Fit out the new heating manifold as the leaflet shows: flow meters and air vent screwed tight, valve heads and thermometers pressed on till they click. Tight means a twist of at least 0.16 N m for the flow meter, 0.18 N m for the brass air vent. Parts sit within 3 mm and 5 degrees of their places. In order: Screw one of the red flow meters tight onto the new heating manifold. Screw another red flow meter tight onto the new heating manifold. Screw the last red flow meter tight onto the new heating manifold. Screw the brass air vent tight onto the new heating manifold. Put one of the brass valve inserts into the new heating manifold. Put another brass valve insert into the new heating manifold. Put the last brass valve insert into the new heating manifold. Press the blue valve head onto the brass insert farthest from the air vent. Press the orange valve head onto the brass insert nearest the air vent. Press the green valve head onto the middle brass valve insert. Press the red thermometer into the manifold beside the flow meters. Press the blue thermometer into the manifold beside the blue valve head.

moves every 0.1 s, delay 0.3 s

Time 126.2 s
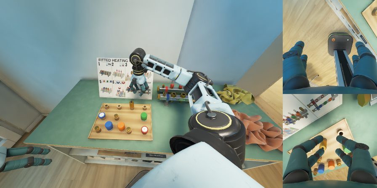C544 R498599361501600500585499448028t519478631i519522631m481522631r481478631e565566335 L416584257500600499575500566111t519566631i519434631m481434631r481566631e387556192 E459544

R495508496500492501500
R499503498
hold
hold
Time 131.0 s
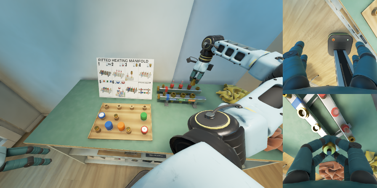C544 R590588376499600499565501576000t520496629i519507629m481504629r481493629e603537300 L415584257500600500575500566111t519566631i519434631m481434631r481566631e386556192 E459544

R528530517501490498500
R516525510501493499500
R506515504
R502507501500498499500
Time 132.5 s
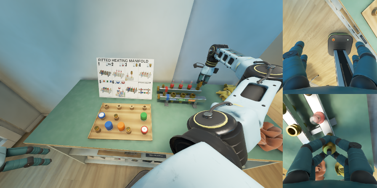C544 R609601387500600500547500588000t520496629i519507629m481504629r481493629e598544311 L415584257500600499575500566111t519566631i519434631m481434631r481566631e386556192 E459544

R500506499
R500505499
R499504498
R499502498
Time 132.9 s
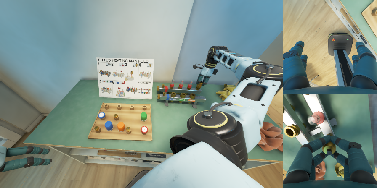C544 R609603387500600500547500588000t520496629i519507629m481504629r481493629e598544311 L415584257500600499575500566111t519566631i519434631m481434631r481566631e386556192 E459544

R499502498
hold
R499499498500500500500
hold
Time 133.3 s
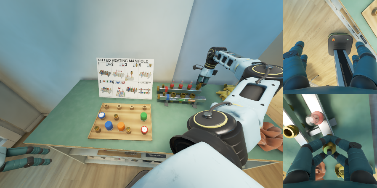C544 R609604387500600500547500588000t520497628i519507629m481505629r481494629e598544311 L415584257500600500575500566111t519566631i519434631m481434631r481566631e386556192 E459544

hold
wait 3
R499499498500511500500
R499499498500524500500
R499499498500542500500
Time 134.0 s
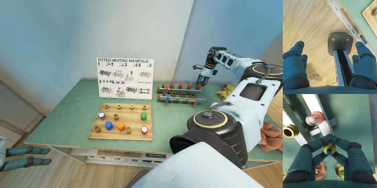C544 R609604387500600500547500588000t520497628i519507629m481505629r481493629e598544311 L415584257500600499575500566111t519566631i519434631m481434631r481566631e386556192 E459544

R499499498500557500500
R498499498500567500500
R498499498500571500500
R498499498500573500500
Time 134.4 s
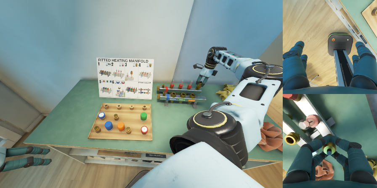C544 R609604387500600500569500572000t520497628i519507629m481505629r481494629e598544311 L415584257500600499575500566111t519566631i519434631m481434631r481566631e386556192 E459544

R498499499500573500500
R498499499500574500500
R499499499500574500500e500503501
R499499499500574500500
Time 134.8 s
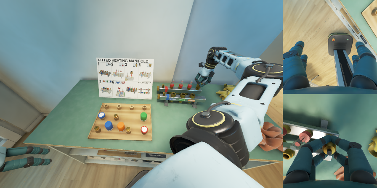C544 R609604387500600500599500514000t520497628i519507629m481505629r481494629e598543311 L415584257500600499575500566111t519566631i519434631m481434631r481566631e386556192 E459544

R499499499500573500500
R499499500500573500500
R499499500500574500500
R499499500500574500500
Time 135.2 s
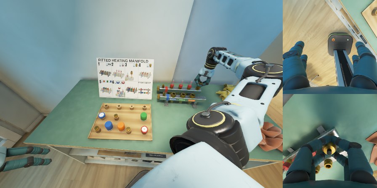C544 R609605387500600500579500439000t520497628i519507629m481505629r481494629e598543311 L415584257500600500575500566111t519566631i519434631m481434631r481566631e386557192 E459544

R499499500500574499500
R500499500500574500500
R500499500500574500500
R500499500501574500500
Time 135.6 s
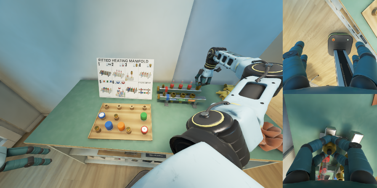C544 R609605387500600500502500400000t520497628i519507629m481505629r481494629e598543312 L415584257500600500575500566111t519566631i519434631m481434631r481566631e386557192 E459544

R500499499500574499500
R500499499500573500500e500501500
R500499499500573500500
R501499499500573500500
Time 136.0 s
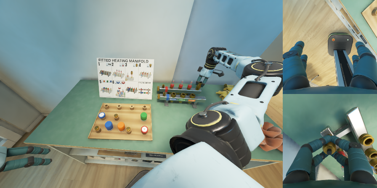C544 R609605387500600500437500422000t520497628i519507629m481505629r481494629e598542312 L415584257500600500575500566111t519566631i519434631m481434631r481566631e386557192 E459544

R501499499500573500500
R501499499500573500500
R500499498500573500500
R500499498500573500500
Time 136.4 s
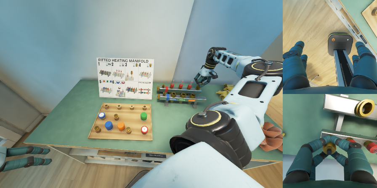C544 R609605387500600500400500501000t520497628i519507629m481505629r481494629e598541311 L415584257500600499575500566111t519566631i519434631m481434631r481566631e386556192 E459544

R500499498500572500500
R500499498500562500500
R500500498500550500500t499520487e500502499
R500500498500532500500t499512492i500476484m500477485r500523485
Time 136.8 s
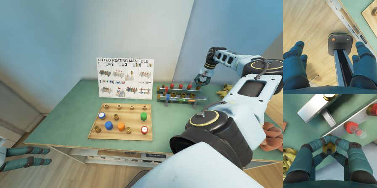C544 R609605387500600500431500572000t520497628i519507629m481505629r481494629e597540311 L415584257500600499575500566111t519566631i519434631m481434631r481566631e386556192 E459544

Rt499498499i500494496m500496497r500505497
Rt499487502i500509501m500511501r500491501
Rt499487503i500511502m500513502r500489502
Rt499486503i500513502m500514502r500488502
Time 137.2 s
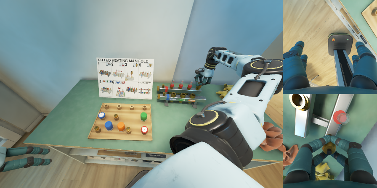C544 R609605387500600500474500596000t520497628i519507629m481505629r481493629e597540312 L415584257500600499575500566111t519566631i519434631m481434631r481566631e386556192 E459544

R499499498t498491502i500511502m500512502r500489502
Rt499498501i500504501m500504501r500496501
Rt499501500i500499500m500499500r500500501
R500499499500496500500r500502500
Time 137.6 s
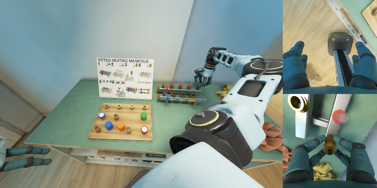C544 R609605387500600500479500598015t520484631i519515631m481515630r481485630e597541312 L415584257500600499575500566111t519566631i519434631m481434631r481566631e386556192 E459544

R500499499500492500500
R500499499500489500500
R500499498500488500500
R500499498501488500500
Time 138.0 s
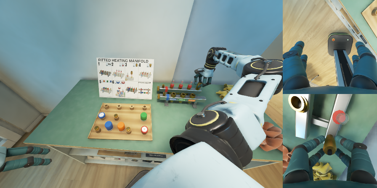C544 R609605387500600500478500598021t518482631i519519631m481519631r481481631e597540312 L415584257500600499575500566111t519566631i519434631m481434631r481566631e386556192 E459544

R500499498501485500500
R500499499500469500500
R500499499500450500500
R500499499500435500500
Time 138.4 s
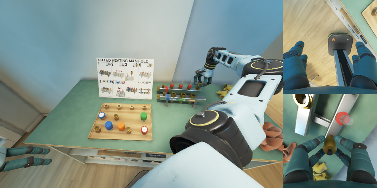C544 R609605387500600500465500594020t518482631i519518631m481518631r481482631e597540312 L415584257500600499575500566111t519566631i519434631m481434631r481566631e386556192 E459544

R500499499500428500500
R500499498500426500500
R499499498500425500500
R499499498500425500500
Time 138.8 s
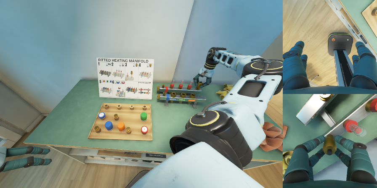C544 R609605387500600500423500563020t518482631i519518631m481518631r481482631e597541312 L415584257500600499575500566111t519566631i519434631m481434631r481566631e386556192 E459544

R500499499500425500500
R500499499500425500500e501506499
R500499499500425500500
R500499498500424500500
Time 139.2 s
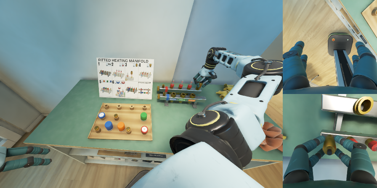C544 R609605387500600500400500497020t518482631i519518631m481518631r481482631e597541312 L415584257500600499575500566111t519566631i519434631m481434631r481566631e386556192 E459544

R500499499500424500500
R500499499500425500500
R500499499501425500500
R500499499501425500500
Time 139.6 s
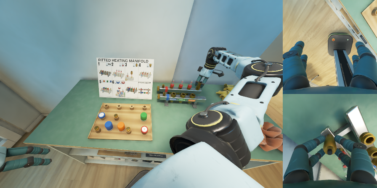C544 R609605387500600500434500425020t518482631i519518631m481518631r481482631e598542311 L415584257500600499575500566111t519566631i519434631m481434631r481566631e386556192 E459544

R500499498500425500500
R500499498500425500500
R499499498500425500500
R500499499500424501500
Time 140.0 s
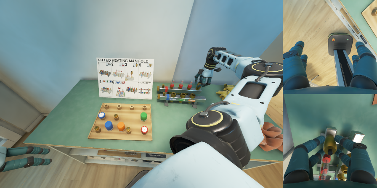C544 R609605387500600500510500401020t518482631i519518631m481518631r481482631e598542311 L415584257500600499575500566111t519566631i519434631m481434631r481566631e386556192 E459544

R500499499500424501500e500504500
R500499499500425500500
R500499499500425500500
R500499498500425500500
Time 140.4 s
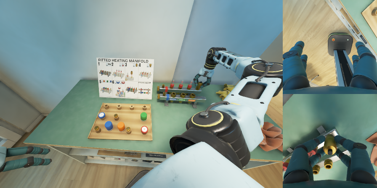C544 R609605387500600500586500448020t518482631i519518631m481518631r481482631e598542311 L415584257500600499575500566111t519566631i519434631m481434631r481566631e386556192 E459544

R500499498500425500500
R500499498500425500500
R500499499500426500500t500505500i500495500m500495500r500505500
R500499499500436501500e500505501
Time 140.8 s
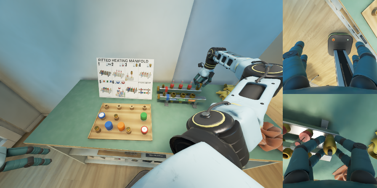C544 R609605387500600500596500527020t518482631i519518631m481518631r481482631e598543311 L415584257500600499575500566111t519566631i519434631m481434631r481566631e386556192 E459544

R500499499500449501500t500505500i500495500r500505500
R500499499500467500500t500505500i500495500m500495500r500505500
Rt500505500i500495500m500495500r500505500
Rt500503500i500495500r500505500
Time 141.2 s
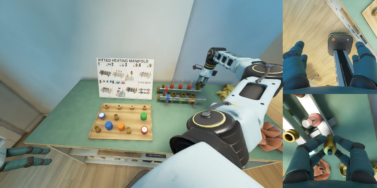C544 R609605387500600500550500586012t518486631i519514631m481514631r481486631e598543311 L415584257500600499575500566111t519566631i519434631m481434631r481566631e386556192 E459544

Ri500498499m500499499r500502499
Rt500510495i500484492m500485493r500516492
Rt500520489i500471482m500471483r500529482
R500499499500502500500t500525484i500464473m500464474r500537473
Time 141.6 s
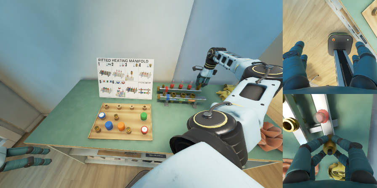C544 R609605387500600500531500595006t518489632i519511632m481511631r481488632e598544311 L415584257500600499575500566111t519566631i519434631m481434631r481566631e386556192 E459544

R499498498500512500500t500521487i500469478m500469478r500532478
R499497498500525500500t499515492i500477486m500477486r500524486
R499497498501543500500
R499497498501558500500t499516491i500474483m500474483r500527482
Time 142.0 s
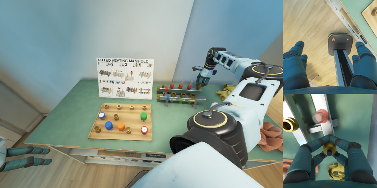C544 R609605387500600500532500595000t520495629i519506629m481506629r481493629e598544311 L415584257500600499575500566111t519566631i519434631m481434631r481566631e386556192 E459544

R499498498501568500500t499518489i500471480m500471480r500530479
R499498498500573500500t499520487i500468476m500468476r500533475
R499498498500575500500
R499497498501576500500r500533476e501503501
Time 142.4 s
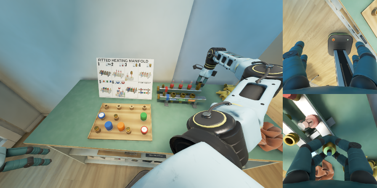C544 R609605387500600500571500571000t520495628i519506629m481506629r481493629e598544311 L415584257500600499575500566111t519566631i519434631m481434631r481566631e386556191 E459544

R499497499501576500500
R498497499501575500500
R499498499501575500500
R499498499500575500500
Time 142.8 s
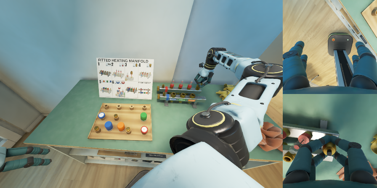C544 R609605387500600499600500508000t520496628i519506629m481505629r481493629e598543311 L415584257500600499575500566111t519566631i519434631m481434631r481566631e386556191 E459544

R499497499500576500500
R499498499500576500500
R499497500501575499500
R499497500501575499500
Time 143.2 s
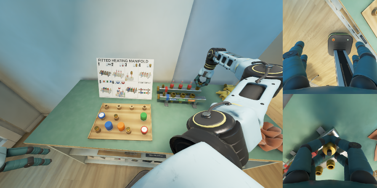C544 R609606387500600500566500425000t520496628i519506629m481505629r481494629e598544311 L415584257500600499575500566111t519566631i519434631m481434631r481566631e386557192 E459544

R499497500501575499500
R500498500500576500500
R500498499500576500500
R500498499500576500500
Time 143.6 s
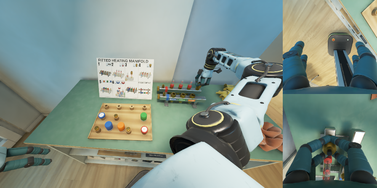C544 R609606387500600500490500400000t520496628i519506629m481506629r481494629e598543311 L415584257500600499575500566111t519566631i519434631m481434631r481566631e386557192 E459544

R500497499500575500500e500502499
R500497499500575500500
R500498499500575499500
R500498499500576499500
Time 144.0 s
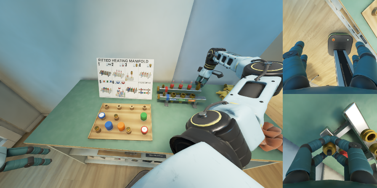C544 R609606387500600500420500440000t520496628i519506629m481505629r481494629e598542311 L415584257500600499575500566111t519566631i519434631m481434631r481566631e386557192 E459544

R500497499500576500500
R500497498500576500500
R500498498500575500500
R500498498500573500500
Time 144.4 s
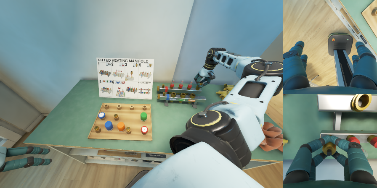C544 R609606387500600500400500507000t520496628i519506629m481505629r481494629e597542311 L415584257500600499575500566111t519566631i519434631m481434631r481566631e386556192 E459544

R500498498500564500500
R500497498500551500500t499519488i500468477m500469477r500532476
R500497498500533500500t499512493i500477485m500478485r500524485
Rt499498500i500495497m500496497r500505497
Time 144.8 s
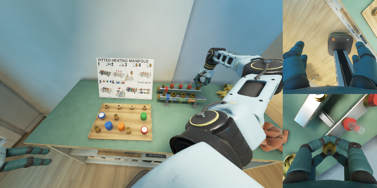C544 R609606387500600500445500583000t520496628i519506629m481505629r481494629e597540311 L415584257500600499575500566111t519566631i519434631m481434631r481566631e386556191 E459544

Rt499488503i500510502m500510502r500491502
Rt499488503i500512502m500512502r500489502
Rt499488502i500513502m500513502r500488501
R499499498t499493501i500511501m500511501r500490501
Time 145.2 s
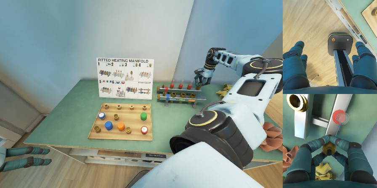C544 R609605387500600500478500598000t520494628i519506629m481507629r481492630e597540312 L415584257500600499575500566111t519566631i519434631m481434631r481566631e386556191 E459544

Rt499498500i500504500m500504500r500496500
Ri500499500m500499500r500501500
R500499499500496500500t500501500
R500499498500492500500t500501500
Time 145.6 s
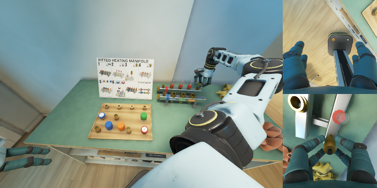C544 R609605387500600500479500598022t519481631i519520631m481519631r481481631e597540312 L415584257500600500575500566111t519566631i519434631m481434631r481566631e386556192 E459544

R500499498500489500500
R500499498500488500500
R500499499500488500500
R500499499500485500500
